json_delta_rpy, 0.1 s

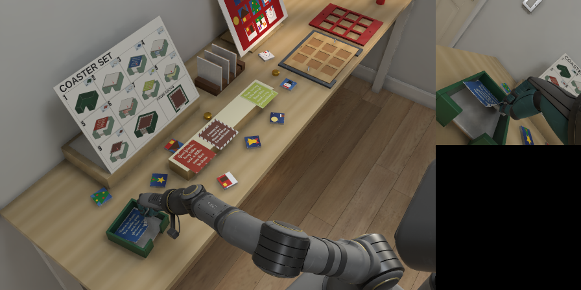R 574 248 64, 27 12 -95, 88 38 30, 0, tips 13 34 104, 17 41 105, 2 42 104. Base. Camera -32 515 1094, 49 -43 -76, -66 -75 0

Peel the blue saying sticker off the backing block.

{"arm": {"position": {"x": -0.3, "y": 0.0, "z": -3.6}, "rotation": {"roll": -0.5, "pitch": 1.5, "yaw": 0.0}}}
